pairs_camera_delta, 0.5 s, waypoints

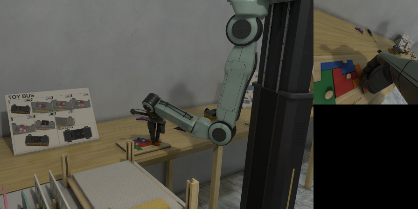R -13 182 1425, -2 97 25, 28 -23 93, 4, tips 20 43 148, 31 67 150, 8 65 149, -13 52 67. Base. Camera 576, 2 -97 -25

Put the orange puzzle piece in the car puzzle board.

position x=+0 y=+4 z=+1 rotation rx=+0.1 ry=-0.1 rz=+0.0 grip=+2 thumb thumb_x=+0 thumb_y=-1 thumb_z=+0 index index_x=+0 index_y=+1 index_z=+0 middle middle_x=+0 middle_y=+1 middle_z=+1 ring ring_x=+0 ring_y=+0 ring_z=+0
